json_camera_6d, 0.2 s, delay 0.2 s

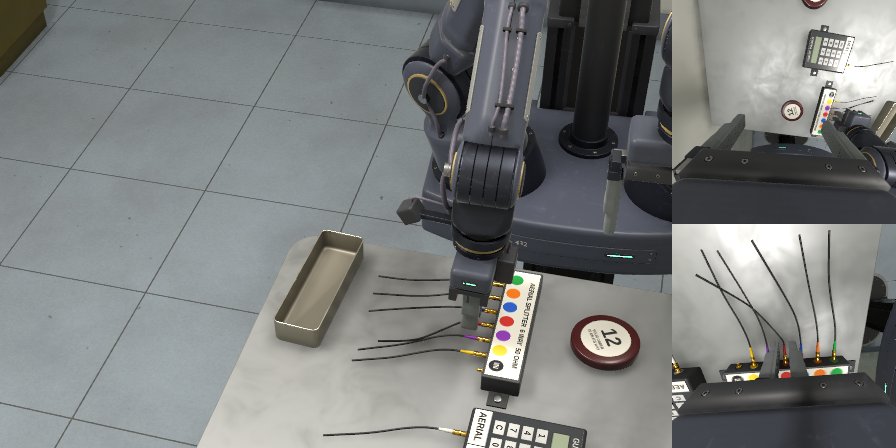R 169 112 1395, 0 74 67, 28 -64 71, 13. L 341 4 1140, 4 75 66, -98 -12 19, 110. Camera 1038, -4 -75 -66
{"right": {"position": [0.169, 0.112, 1.395], "rotation": [-0.961, -0.184, 0.208, 0.278, -0.645, 0.712], "gripper": 0.013}, "left": {"position": [0.341, 0.004, 1.140], "rotation": [-0.219, 0.652, -0.726, -0.975, -0.118, 0.188], "gripper": 0.110}}

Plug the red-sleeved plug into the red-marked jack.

{"right": {"position": [0.151, 0.062, 1.357], "rotation": [-0.960, -0.185, 0.209, 0.279, -0.642, 0.714], "gripper": 0.013}, "left": {"position": [0.341, 0.004, 1.140], "rotation": [-0.219, 0.650, -0.727, -0.975, -0.118, 0.188], "gripper": 0.110}}
